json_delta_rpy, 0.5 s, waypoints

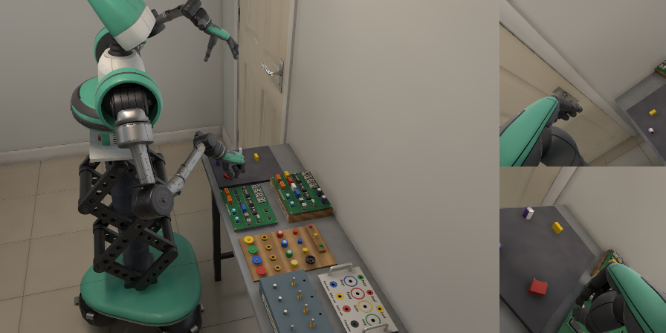R 376 -121 52, 8 -8 -99, 97 25 6, 0, tips 15 37 124, 16 54 126, 7 44 71, -10 40 63, -21 39 57. L 400 201 390, 0 0 -100, -100 0 0, 96, tips 15 12 123, 21 -106 124, 4 -106 125, -13 -107 122, -28 -104 102. Base. Camera 30 -1479 1119, 23 77 -59, 96 -27 2

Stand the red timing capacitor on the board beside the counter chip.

{"right": {"position": {"x": -5.5, "y": 21.4, "z": 2.3}, "rotation": {"roll": -11.7, "pitch": -2.0, "yaw": 30.1}, "grip": 0.21, "thumb": {"thumb_x": -0.1, "thumb_y": -14.5, "thumb_z": 0.1}, "index": {"index_x": -1.6, "index_y": 18.1, "index_z": 0.2}, "middle": {"middle_x": 0.0, "middle_y": 0.0, "middle_z": 2.5}, "ring": {"ring_x": 0.0, "ring_y": 0.0, "ring_z": 2.8}, "little": {"little_x": 0.2, "little_y": 0.1, "little_z": 2.0}}, "left": {"position": {"x": 0.4, "y": 0.0, "z": -0.4}, "rotation": {"roll": -0.1, "pitch": 0.0, "yaw": 0.0}}, "base": {"forward": 0.0, "left": 0.3, "turn_left": 0.0}}
